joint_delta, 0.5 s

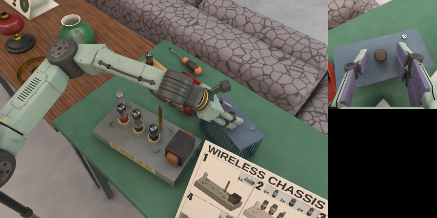R joints -30 102 79 97 -70 -70 128, 867 -232 162, 66 -25 -71, -35 -94 0, 50. Torso joints 618. Base. Camera 452 -512 833, 32 49 -81, 83 -56 -2

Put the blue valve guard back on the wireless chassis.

R504495504492505505502460 B500500500
